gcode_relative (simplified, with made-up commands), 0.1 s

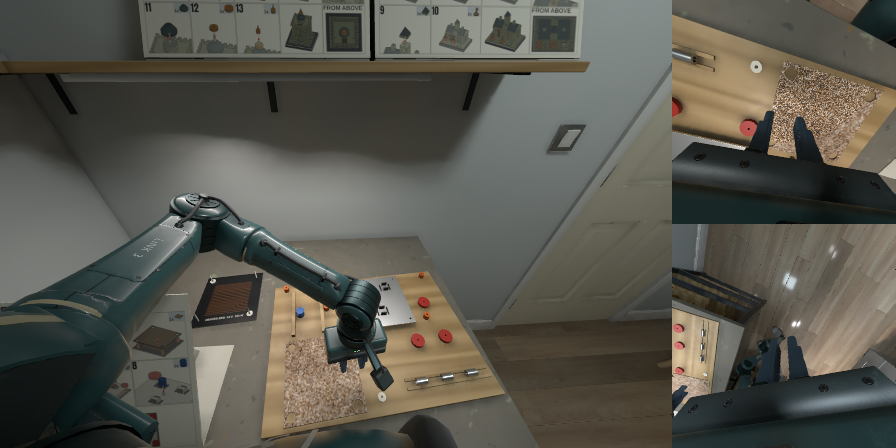R 285 -467 283, 0 -1 -100, -50 -86 1, 12. L 331 69 71, 0 1 -100, -51 86 1, 29. Base. Camera 112 29 593, 77 27 -58, 33 -94 0

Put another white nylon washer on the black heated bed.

T2 G91 G1 X-4.5 Y-18.9 Z-2.6 A0.1 B0.0 C-0.2 S28.7
